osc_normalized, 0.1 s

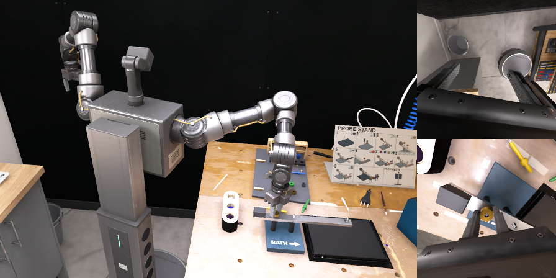R 62 -629 122, 0 0 -100, 87 -50 0, 28. L 308 576 344, 0 0 -100, 0 -100 0, 110. Base. Camera -1000 -755 1083, 79 32 -51, 39 -92 2

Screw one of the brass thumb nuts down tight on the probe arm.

[0.000, 0.000, 0.000, 0.001, 0.002, -0.341, 0.58, 0.000, 0.000, 0.000, 0.000, 0.000, 0.000, -1.00, 0.000, 0.000, 0.000]
